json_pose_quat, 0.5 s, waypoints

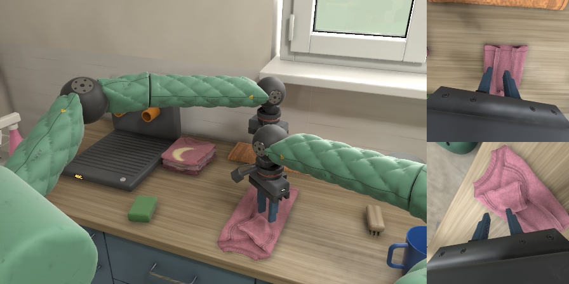R 688 -150 93, 1 0 -100, 60 80 0, 35. L 905 -80 133, 0 0 -100, -17 -99 0, 24. Camera -114 -372 744, 80 37 -47, 41 -91 -2
{"right": {"position": [0.688, -0.150, 0.093], "rotation": [0.002, 0.316, 0.949, 0.002], "gripper": 0.035}, "left": {"position": [0.905, -0.080, 0.133], "rotation": [0.001, 0.996, -0.085, 0.001], "gripper": 0.024}}

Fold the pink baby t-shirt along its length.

{"right": {"position": [0.691, -0.171, 0.112], "rotation": [0.000, 0.398, 0.918, 0.000]}, "left": {"position": [0.905, -0.078, 0.133], "rotation": [0.001, 0.997, -0.081, 0.001]}}
